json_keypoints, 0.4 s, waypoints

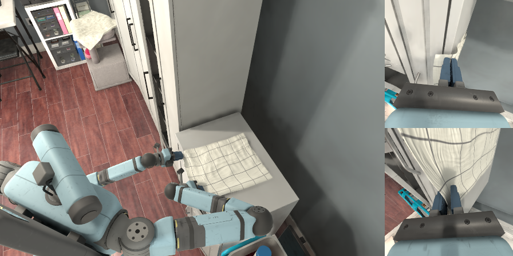R 423 -352 893, 56 -52 -64, 46 -45 77, 11. L 571 -176 884, 68 -66 -31, 22 -22 95, 2. Camera -128 -565 2162, 55 25 -79, 40 -92 -1
{"right": {"points": [356.1, -288.8, 969.8, 416.2, -344.5, 880.7, 430.7, -358.5, 904.8]}, "left": {"points": [489.1, -96.1, 922.0, 573.1, -178.0, 894.7, 568.2, -173.2, 874.0]}}

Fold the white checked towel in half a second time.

{"right": {"points": [355.1, -291.0, 969.7, 414.2, -347.6, 880.6, 428.7, -361.6, 904.6]}, "left": {"points": [489.2, -96.3, 922.7, 573.2, -177.8, 894.5, 568.7, -173.2, 875.3]}}
